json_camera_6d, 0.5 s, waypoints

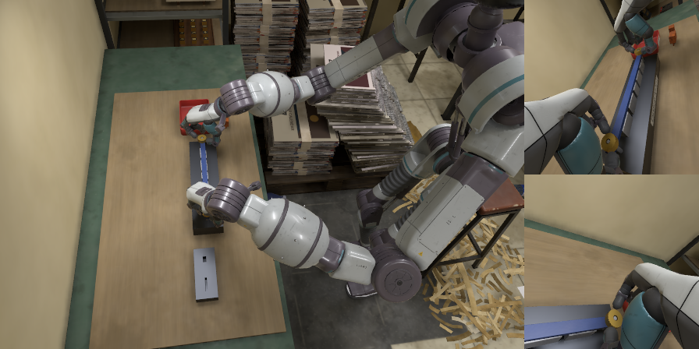R -198 -115 1379, -6 61 79, -90 -38 22, 20, tips 24 30 133, 26 86 135, 9 54 91. L -163 117 1209, -6 60 80, 73 57 -37, 19, tips 24 -31 133, 26 -86 135, 9 -54 90. Camera 1126, 6 -60 -80
{"right": {"position": [-0.198, -0.115, 1.379], "rotation": [-0.441, 0.695, -0.568, -0.895, -0.385, 0.225], "gripper": 0.020, "thumb": [0.024, 0.030, 0.133], "index": [0.026, 0.086, 0.135], "middle": [0.009, 0.054, 0.091]}, "left": {"position": [-0.163, 0.117, 1.209], "rotation": [0.679, -0.557, 0.477, 0.731, 0.571, -0.374], "gripper": 0.019, "thumb": [0.024, -0.031, 0.133], "index": [0.026, -0.086, 0.135], "middle": [0.009, -0.054, 0.090]}}

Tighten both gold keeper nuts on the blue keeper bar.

{"right": {"position": [-0.201, -0.115, 1.379], "rotation": [0.515, 0.701, -0.494, -0.854, 0.371, -0.364], "gripper": 0.019, "thumb": [0.024, 0.030, 0.133], "index": [0.026, 0.085, 0.135], "middle": [0.009, 0.054, 0.092]}, "left": {"position": [-0.162, 0.115, 1.210], "rotation": [-0.228, -0.787, 0.574, 0.971, -0.141, 0.193], "gripper": 0.019, "thumb": [0.024, -0.030, 0.133], "index": [0.025, -0.085, 0.135], "middle": [0.009, -0.054, 0.092]}}
